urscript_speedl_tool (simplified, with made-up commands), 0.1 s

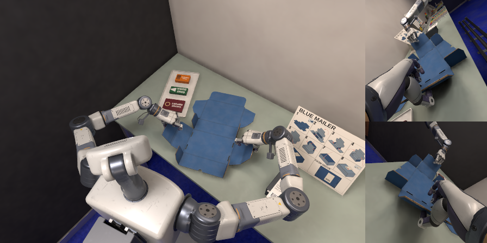R 154 1259 710, -23 97 10, -90 -25 37, 30, tips 16 16 107, 16 78 107, 6 44 74, -10 40 66, -21 39 60. L -197 1260 847, 23 97 -10, -91 25 34, 30, tips 16 -16 107, 16 -78 108, 6 -43 74, -10 -40 66, -22 -39 60. Base. Camera 1352, -10 81 58, 99 12 0

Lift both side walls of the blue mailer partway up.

right: speedl(in_tool([0.010, 0.174, -0.045, 0.07, -0.08, 0.42]), a=5)
right: rq_move(176)
right: set_thumb([-0.009, 0.009, 0.004])
right: set_index([0.000, 0.000, 0.000])
right: set_middle([0.000, 0.000, 0.000])
right: set_ring([0.000, 0.000, 0.000])
right: set_little([0.000, 0.000, 0.000])
left: speedl(in_tool([0.010, -0.172, -0.047, -0.08, -0.08, -0.41]), a=5)
left: rq_move(177)
left: set_thumb([0.000, 0.000, 0.000])
left: set_index([0.000, 0.000, 0.000])
left: set_middle([0.000, 0.000, 0.000])
left: set_ring([0.000, 0.000, 0.000])
left: set_little([0.000, 0.000, 0.000])
set_base([0.000, 0.000, 0.00])
